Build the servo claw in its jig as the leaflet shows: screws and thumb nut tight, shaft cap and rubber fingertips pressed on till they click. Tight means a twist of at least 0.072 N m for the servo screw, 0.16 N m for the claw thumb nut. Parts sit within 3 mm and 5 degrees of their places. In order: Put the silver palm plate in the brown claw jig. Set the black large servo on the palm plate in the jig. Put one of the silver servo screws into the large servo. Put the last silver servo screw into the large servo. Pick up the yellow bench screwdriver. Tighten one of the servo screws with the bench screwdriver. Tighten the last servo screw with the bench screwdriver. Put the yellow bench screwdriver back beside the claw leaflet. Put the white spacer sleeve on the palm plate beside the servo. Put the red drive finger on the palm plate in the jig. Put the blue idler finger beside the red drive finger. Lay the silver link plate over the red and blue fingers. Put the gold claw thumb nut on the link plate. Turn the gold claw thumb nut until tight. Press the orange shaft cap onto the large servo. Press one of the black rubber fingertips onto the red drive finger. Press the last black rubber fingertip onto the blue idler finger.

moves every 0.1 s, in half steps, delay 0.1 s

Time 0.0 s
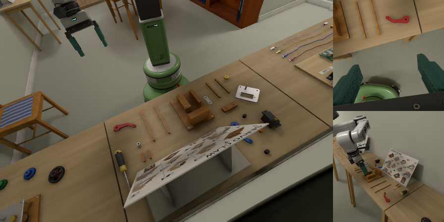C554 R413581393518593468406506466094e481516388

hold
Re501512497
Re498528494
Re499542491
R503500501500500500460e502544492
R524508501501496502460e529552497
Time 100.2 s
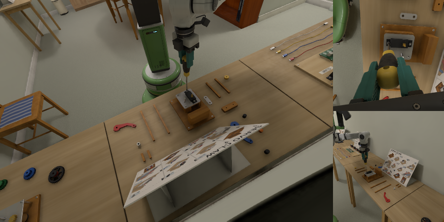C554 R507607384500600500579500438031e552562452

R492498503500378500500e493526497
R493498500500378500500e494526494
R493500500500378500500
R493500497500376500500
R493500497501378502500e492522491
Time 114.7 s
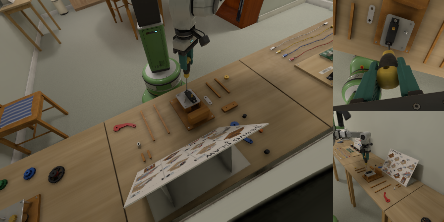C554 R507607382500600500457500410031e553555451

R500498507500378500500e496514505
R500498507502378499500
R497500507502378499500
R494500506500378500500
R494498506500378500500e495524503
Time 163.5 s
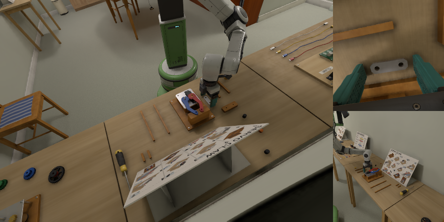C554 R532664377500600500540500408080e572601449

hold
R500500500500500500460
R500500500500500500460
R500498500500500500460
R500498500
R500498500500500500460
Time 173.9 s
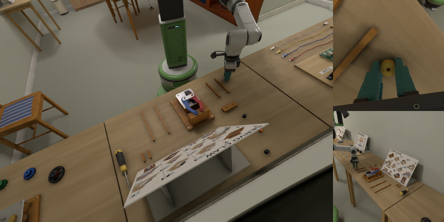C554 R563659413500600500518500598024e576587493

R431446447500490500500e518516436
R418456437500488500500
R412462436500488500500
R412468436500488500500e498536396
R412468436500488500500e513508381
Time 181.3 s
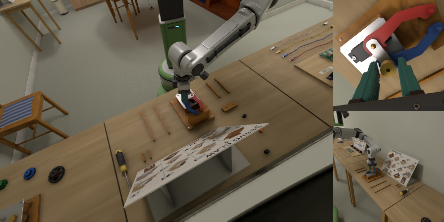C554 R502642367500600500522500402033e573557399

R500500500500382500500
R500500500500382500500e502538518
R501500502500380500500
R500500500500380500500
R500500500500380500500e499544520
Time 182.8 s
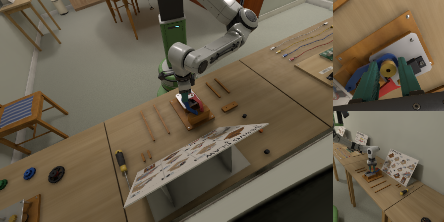C554 R502642367500600500489499599033e568591416

hold
hold
R500500500500508500500
R500500500500548500500e512470485
R500500500500592500500
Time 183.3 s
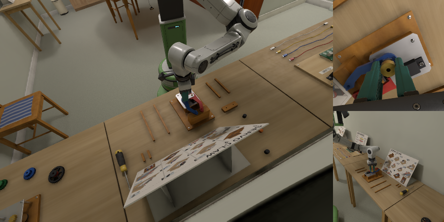C554 R502642367500600500494500600024e569589415

R500500500500614500500
R500500500500618500500e516444470
R500500500500620500500
R500500500500620500500
R500500500500620500500e507450474
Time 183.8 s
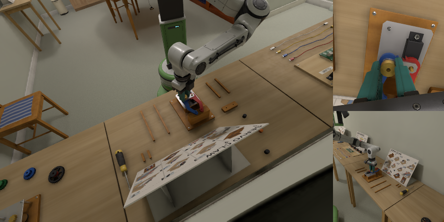C554 R502642367500600500583500555024e573575408

R500500500500620500500
R500500500500618500500e503450476
R500500500498618501500
R500500500498620501500
R500500500500620500500e500458481
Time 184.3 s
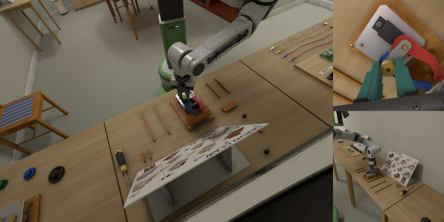C554 R502642367500600500588500452024e574563402

R500500500500618500500
R500500500500618500500e494460480
R500500500500620500500
R500500500498620501500e495462484
R500500500498620501500
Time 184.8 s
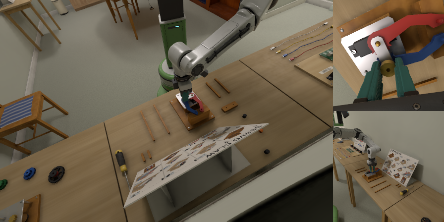C554 R502642367500600500498500400024e573552397

R500500500500620500500
R498500501500618500500e489470483
R498500501498618501500
R500500500498620501500
R500500500500620500500e491470487
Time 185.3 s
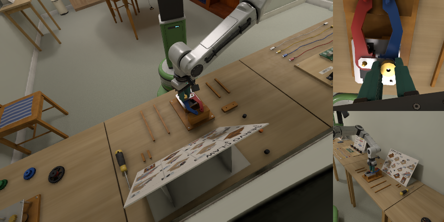C554 R502642367499600500410500456024e570545393

R500500500500620500500
R498500501498612501500
R498500501498570501500
R498500501500526500500
hold
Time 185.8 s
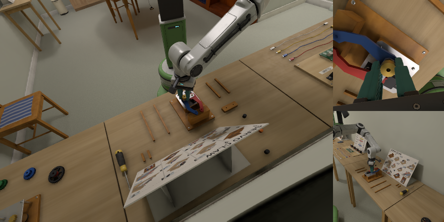C554 R502642367500600500408500539024e568541391

hold
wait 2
R498500501501500502515
R498500501501500502509
R498500501500498500500
hold
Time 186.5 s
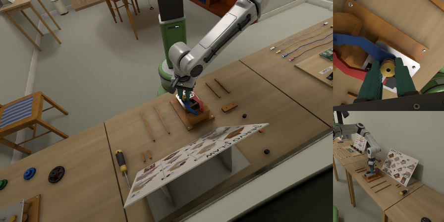C554 R502642367500600500408500540024e568541391

hold
hold
R502498499500486500500
R500498500500442500500e506508506
R500500500500402500500e507514507
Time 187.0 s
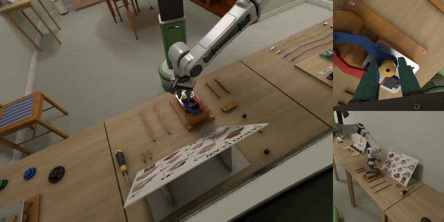C554 R502642367499600500403499523033e569542392

R500500500500384500500
R499498498500380500500
R500498500500380500500e508524512
R500500500500382500500
R500500500500382500500
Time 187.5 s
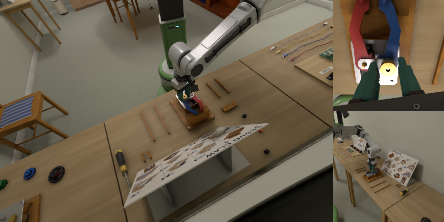C554 R502642367499600500434499425033e571548395

R500500500500380500500e506530513
R500500500500380500500
R500500500500382500500
R500500500502382499500e504536514
R500500500502380499500
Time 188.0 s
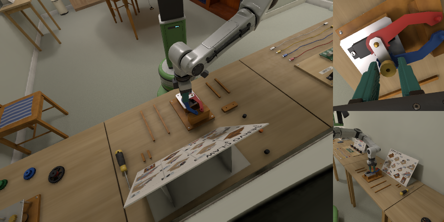C554 R502642367500600500536500407033e573557399

R500500500500380500500e504536517
R500498500500380500500
R500498500500382500500
R500500500500382500500e498540518
R501500502500380500500
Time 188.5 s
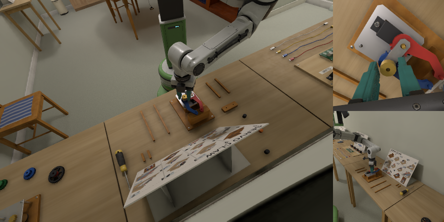C554 R502642367500600500599500489033e574568404

R500500500500380500500
R498500501500382500500e492548520
R498500501502382499500
R501500502502382499500e488548522
R500500500500380500500
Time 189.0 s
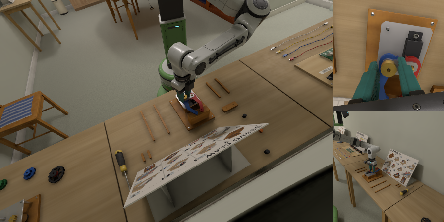C554 R502642367500600501556499583033e572581410

R500500500499380498500e484552527
R498500501500396500467
R498498501500440500500
hold
hold
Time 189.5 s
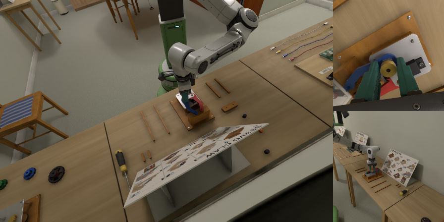C554 R502642367500600501488499599025e569590415

R500500500500500500500
hold
R500500500500514500500
R500500500500558500500e513468484
R500500500500598500500
R500500500499616498500e519444471
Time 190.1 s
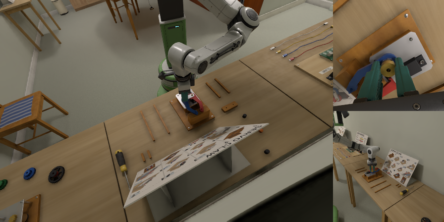C554 R502642367500600501516499599024e571585413

R500500500500620500500
R500500500500620500500e511446473
R502500499500618500500
R500500500500618500500e504450473
R499500498500620500500
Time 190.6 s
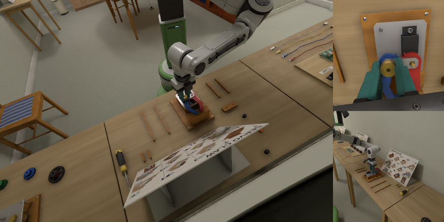C554 R502642367500600500595500532024e574571406

R499500498498620501500e502452477
R499500498498618501500
R499500498498618501500
R499500498500620500500e496460479
R499500498500620500500
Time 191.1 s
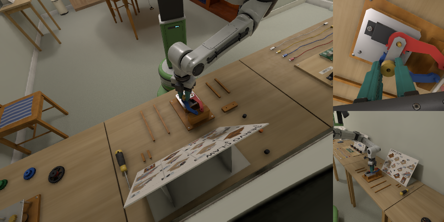C554 R502642367500600500572500431024e574560400

R497500499498620501500e495460482
R497500499498620501500
R497500499498620501500
R498500501498618501500e493466486
R498500501500618500500
